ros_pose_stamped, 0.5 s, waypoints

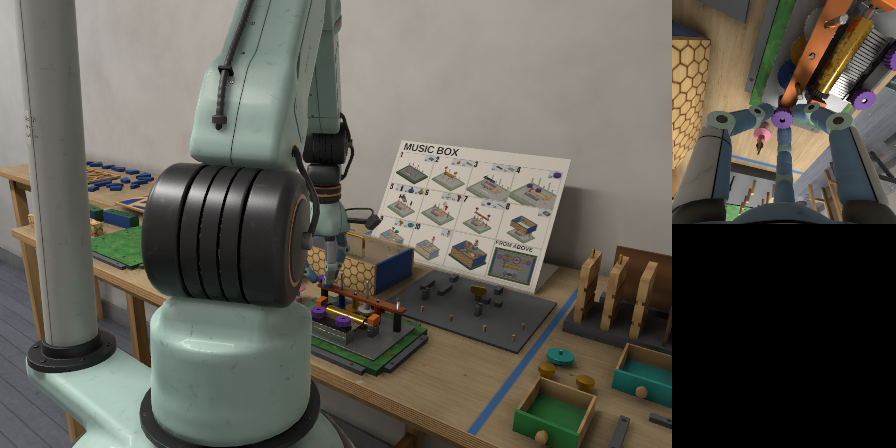R 407 239 77, 0 0 -100, -100 10 0, 23, tips 0 -22 146, 17 9 147, -15 9 147. Base. Camera -289 -337 466, 75 59 -30, 62 -78 1
pose: {position: {x: 0.4074, y: 0.2385, z: 0.0769}, orientation: {x: -0.672, y: 0.740, z: 0.002, w: 0.001}}
gripper: {position: 0.0233}
thumb: {thumb_x: 0.0000, thumb_y: -0.0224, thumb_z: 0.1464}
index: {index_x: 0.0165, index_y: 0.0092, index_z: 0.1470}
middle: {middle_x: -0.0150, middle_y: 0.0093, middle_z: 0.1467}
base: {forward: 0.0000, left: 0.0000, turn_left: 0.000}

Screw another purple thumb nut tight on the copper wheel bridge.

pose: {position: {x: 0.4090, y: 0.2401, z: 0.0767}, orientation: {x: -0.204, y: 0.979, z: -0.031, w: -0.004}}
gripper: {position: 0.0039}
thumb: {thumb_x: 0.0000, thumb_y: -0.0044, thumb_z: 0.1382}
index: {index_x: -0.0063, index_y: -0.0035, index_z: 0.1325}
middle: {middle_x: 0.0056, middle_y: -0.0033, middle_z: 0.1327}
base: {forward: 0.0001, left: -0.0003, turn_left: 0.000}
